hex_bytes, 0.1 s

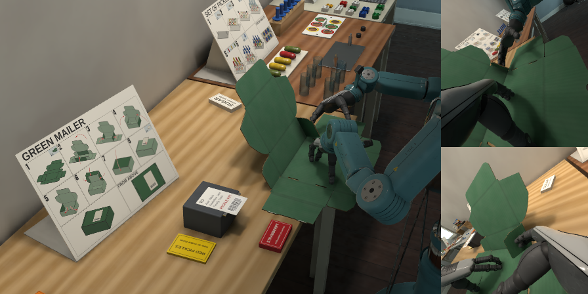R 337 985 1619, -21 19 -96, -89 36 27, 96, tips 15 -12 123, 21 106 124, 4 106 125. L 299 1046 1451, -1 100 0, 27 0 -96, 96, tips 15 12 123, 21 -106 124, 4 -106 125. Base. Camera 1912, 0 55 83, 100 0 0

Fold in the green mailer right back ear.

81985D8B974281383100080080080080080080080080080080080080080680A7F8000800800800800800800800800800800800800
